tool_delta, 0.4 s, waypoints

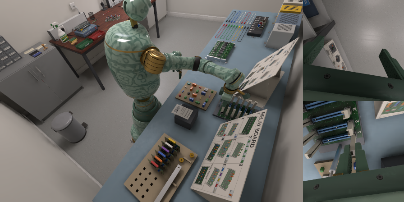R 322 757 549, 0 100 1, -55 1 -83, 9. L 96 991 1122, 0 100 0, -43 0 90, 110. Base. Camera 1697, -12 77 63, 99 15 0

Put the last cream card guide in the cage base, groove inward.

R500500510499500500496 B500500500
